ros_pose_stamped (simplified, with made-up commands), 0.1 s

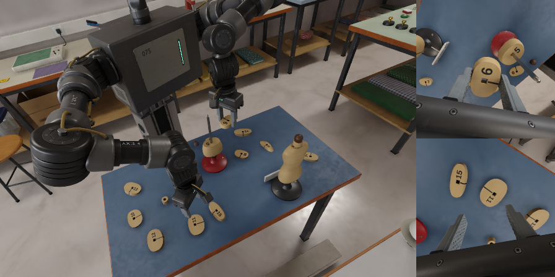R 480 -239 122, 0 1 -100, 34 -94 -1, 67. L 409 28 284, 1 0 -100, -99 -11 -1, 47. Base. Camera 834 -407 809, -56 44 -71, 70 71 -11
right_pose: {position: {x: 0.4802, y: -0.2387, z: 0.1222}, orientation: {x: -0.985, y: -0.171, z: 0.000, w: 0.003}}
right_gripper: {position: 0.0669}
left_pose: {position: {x: 0.4087, y: 0.0280, z: 0.2839}, orientation: {x: -0.745, y: 0.668, z: -0.003, w: 0.003}}
left_gripper: {position: 0.0466}
base: {forward: 0.0000, left: 0.0000, turn_left: 0.000}

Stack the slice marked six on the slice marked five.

right_pose: {position: {x: 0.4803, y: -0.2385, z: 0.1222}, orientation: {x: -0.985, y: -0.171, z: 0.000, w: 0.002}}
left_pose: {position: {x: 0.3754, y: 0.0327, z: 0.3166}, orientation: {x: -0.625, y: 0.780, z: 0.000, w: 0.003}}
left_gripper: {position: 0.0420}
base: {forward: 0.0001, left: 0.0000, turn_left: 0.000}
